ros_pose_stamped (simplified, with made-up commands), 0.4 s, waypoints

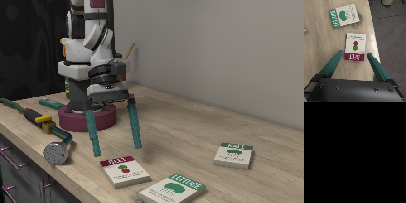R 310 -103 960, 41 -10 -91, -26 -97 -1, 80. Camera 896 -489 1258, -74 61 -27, 64 77 -1
pose: {position: {x: 0.3103, y: -0.1029, z: 0.9604}, orientation: {x: 0.968, y: -0.128, z: 0.214, w: 0.022}}
gripper: {position: 0.0800}

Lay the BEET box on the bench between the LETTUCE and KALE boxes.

pose: {position: {x: 0.3105, y: -0.1028, z: 0.9271}, orientation: {x: 0.966, y: -0.128, z: 0.224, w: 0.023}}
